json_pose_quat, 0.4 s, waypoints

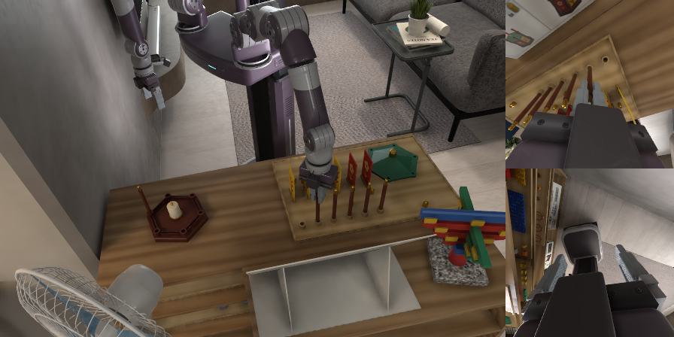R 329 -117 170, 0 -1 -100, 0 -100 1, 94. L 216 642 136, 0 0 -100, 35 -94 0, 11. Base. Camera 769 1152 996, -40 -60 -70, -77 63 -10
{"right": {"position": [0.329, -0.117, 0.170], "rotation": [0.004, 1.000, 0.000, 0.001], "gripper": 0.094}, "left": {"position": [0.216, 0.642, 0.136], "rotation": [0.002, -0.984, -0.178, 0.002], "gripper": 0.011}, "base": [0.000, 0.000, 0.000]}

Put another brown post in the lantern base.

{"right": {"rotation": [0.003, 1.000, 0.000, 0.001]}, "left": {"position": [0.258, 0.583, 0.178], "rotation": [0.000, -0.984, -0.178, 0.003], "gripper": 0.000}}
